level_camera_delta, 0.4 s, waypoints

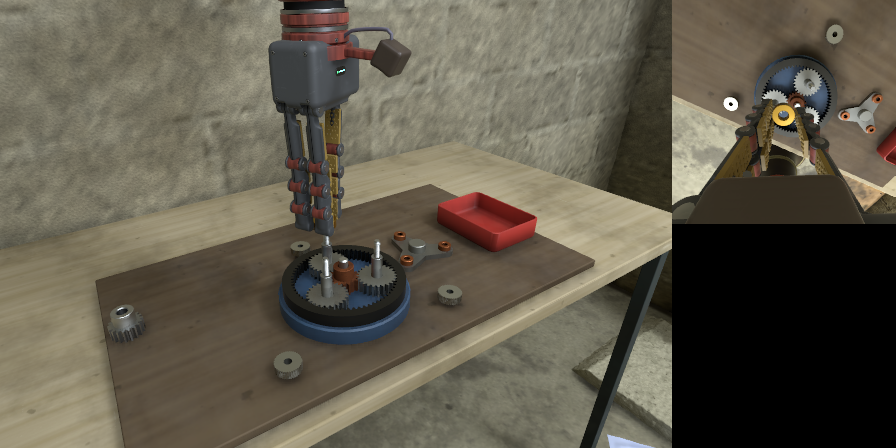R -21 213 448, -1 100 1, 49 0 87, 28. Base. Camera 367, -2 46 89, 100 3 0

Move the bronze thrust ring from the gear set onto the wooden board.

R422542453500500500494 B500500500
